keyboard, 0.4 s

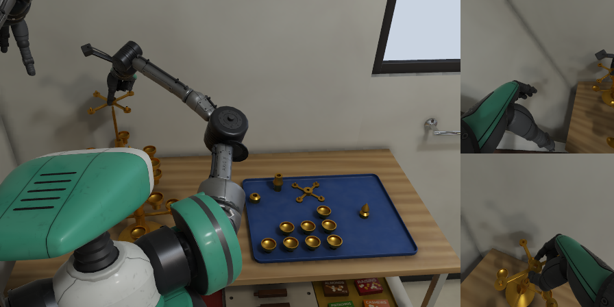R -352 644 1180, -35 94 -2, -7 0 100, 13, tips 15 27 124, 15 66 125, 7 45 63, -10 43 56, -22 42 51. L -441 380 861, -9 99 8, 75 12 -65, 96, tips 15 12 123, 21 -106 124, 4 -106 125, -13 -107 122, -28 -104 102. Base. Camera 967, 1 58 81, 100 -1 0

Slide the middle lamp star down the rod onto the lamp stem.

R> d1 f16 k1 e1 x13
